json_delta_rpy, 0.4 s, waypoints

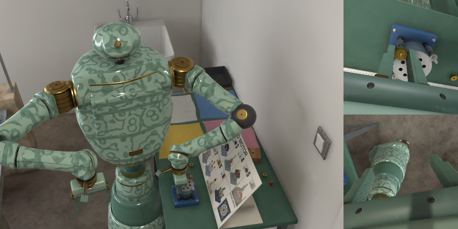R 354 -208 275, 0 1 -100, 1 -100 -1, 98. L 265 144 104, -2 -1 -100, -99 16 2, 22. Base. Camera 1215 -180 1335, -74 23 -63, 32 95 -2

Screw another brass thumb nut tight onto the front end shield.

{"right": {"position": {"x": -0.1, "y": 0.1, "z": 0.0}, "rotation": {"roll": -0.5, "pitch": 0.0, "yaw": -0.1}}, "left": {"position": {"x": 0.0, "y": 0.0, "z": 0.7}, "rotation": {"roll": 0.0, "pitch": 0.0, "yaw": -0.2}, "grip": 0.15}, "base": {"forward": 0.3, "left": 0.0, "turn_left": 0.0}}
